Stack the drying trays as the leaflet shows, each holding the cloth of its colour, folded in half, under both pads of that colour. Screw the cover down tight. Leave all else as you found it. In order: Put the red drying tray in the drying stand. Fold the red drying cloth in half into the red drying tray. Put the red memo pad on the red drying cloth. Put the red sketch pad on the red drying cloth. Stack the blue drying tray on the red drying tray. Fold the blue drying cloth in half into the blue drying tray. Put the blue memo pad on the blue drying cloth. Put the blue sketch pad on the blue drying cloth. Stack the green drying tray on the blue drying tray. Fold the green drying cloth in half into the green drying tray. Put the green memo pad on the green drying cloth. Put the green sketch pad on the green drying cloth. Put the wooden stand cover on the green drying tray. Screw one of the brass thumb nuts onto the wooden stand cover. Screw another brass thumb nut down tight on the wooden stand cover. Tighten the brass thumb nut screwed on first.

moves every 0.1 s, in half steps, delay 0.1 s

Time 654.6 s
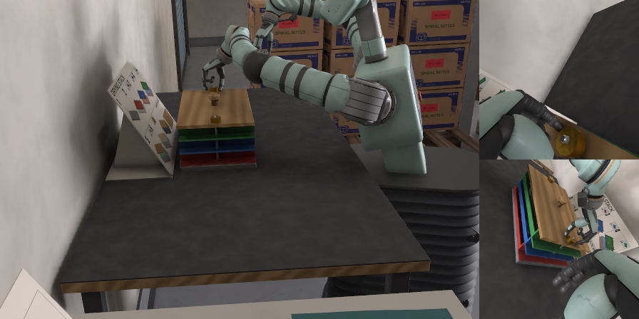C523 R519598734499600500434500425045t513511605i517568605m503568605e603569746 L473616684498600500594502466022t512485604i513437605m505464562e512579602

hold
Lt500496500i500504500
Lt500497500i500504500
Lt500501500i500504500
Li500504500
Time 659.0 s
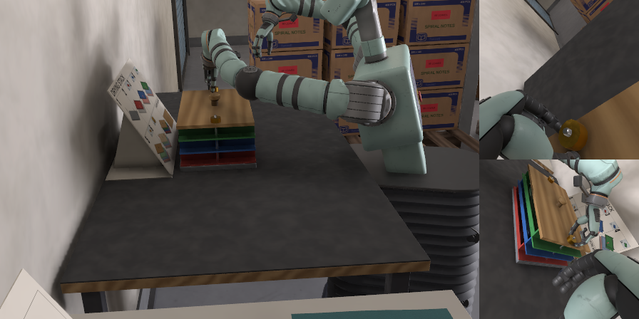C523 R519598734499600500434500425045t513511605i517568605m503568605e603569746 L471616683499600500535501406018t512481604i512437605m505463556e507589595

Lt501504501i500501501m500500504
Lm500501504
Lt500503501
Lt500503500
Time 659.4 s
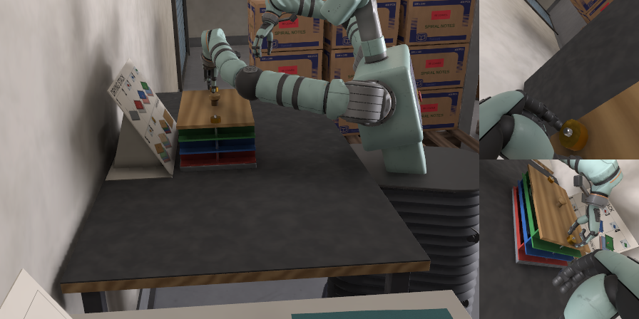C523 R519598734499600500434500425045t513511605i517568605m503568605e603569746 L471616683499600500535501406022t513485605i513437606m505464562e507589595

hold
hold
L502496496
hold
Lt500501500
Lt500499500
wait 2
L502496499500488500500t500499500
L503496501500468500500
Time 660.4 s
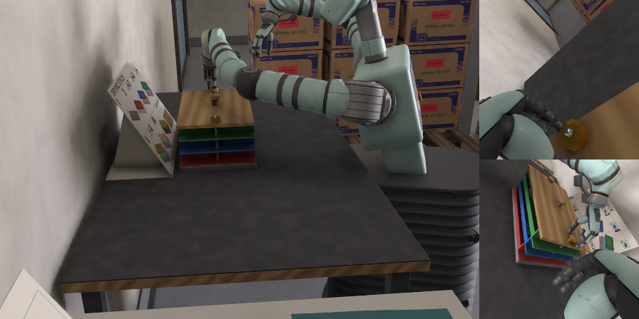C523 R519598734499600500434500425045t513511605i517568605m503568605e603569746 L471616683499600500536501407023t513486605i513437606m505464562e507589595

L502496503501454502500
L502496503501450502500
L502496503500450500500
L501496502500450500500
